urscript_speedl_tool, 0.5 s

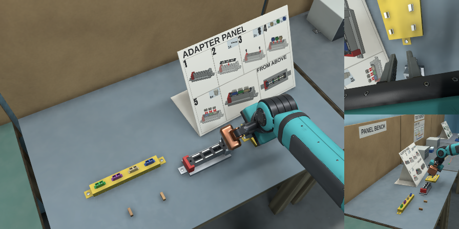R 231 893 562, -13 93 35, 43 37 -82, 22. Camera 965, 0 82 57, 100 0 0

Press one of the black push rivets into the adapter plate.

speedl(in_tool([0.210, 0.031, 0.033, -0.44, -0.02, -0.01]), a=5)
rq_move(205)
